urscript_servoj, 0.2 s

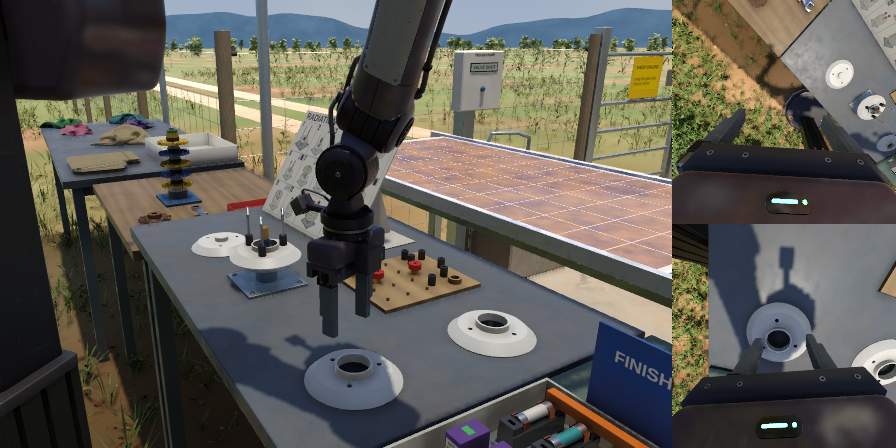R joints 59 110 -126 131 -28 -27 20, 120 -381 83, 0 0 -100, 94 -33 0, 62. L joints -26 136 32 104 -75 39 132, 460 316 444, 0 0 -100, 0 -100 0, 110. Torso joints 910. Base. Camera -511 -593 440, 89 32 -32, 34 -94 0
servoj([1.0376, 1.9142, -2.2050, 2.2816, -0.4823, -0.4731, 0.3491]) # right
rq_move(112) # right
servoj([-0.4492, 2.3818, 0.5567, 1.8131, -1.3163, 0.6753, 2.3112]) # left
rq_move(0) # left
set_torso([0.910])
set_base([0.000, 0.000, 0.0000])

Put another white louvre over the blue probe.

servoj([0.9018, 1.8582, -2.2051, 2.2011, -0.3073, -0.4247, 0.3524]) # right
servoj([-0.4507, 2.3819, 0.5567, 1.8129, -1.3150, 0.6740, 2.3121]) # left
